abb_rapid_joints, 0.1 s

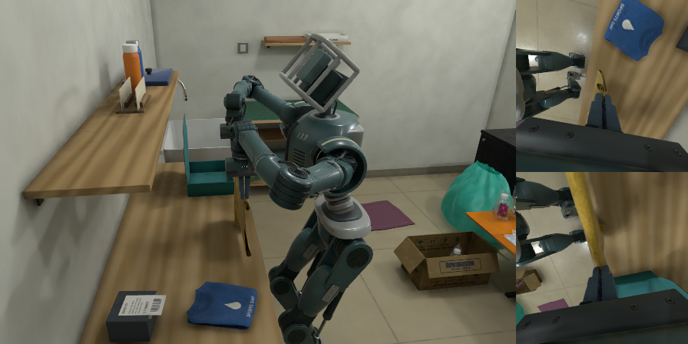R joints 119 51 -98 128 -66 90 -14, 328 -168 283, 0 1 -100, 100 -1 0, 3. L joints 108 51 -86 128 -70 98 -12, 328 174 284, 0 0 -100, 100 -1 0, 3. Torso joints 405. Base. Camera 438 1266 866, -13 -90 -42, -99 14 0
T_ROB_R: MoveAbsJ [119.3,50.5,-98.5,127.5,-66.4,90.0,-14.0], vmax, fine, tool0;
T_ROB_R: g_MoveTo 3.4;
T_ROB_L: MoveAbsJ [107.9,51.5,-85.6,127.5,-69.6,97.8,-12.5], vmax, fine, tool0;
T_ROB_L: g_MoveTo 3.5;
Set_torso [405.1];
Set_base [0.0,0.0,0.0];

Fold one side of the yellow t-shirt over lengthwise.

T_ROB_R: MoveAbsJ [116.2,49.6,-100.1,125.1,-70.4,88.3,-15.9], vmax, fine, tool0;
T_ROB_R: g_MoveTo 2.5;
T_ROB_L: MoveAbsJ [104.9,50.9,-87.4,125.3,-74.0,96.2,-14.9], vmax, fine, tool0;
T_ROB_L: g_MoveTo 0.7;
Set_base [-0.1,0.0,0.0];
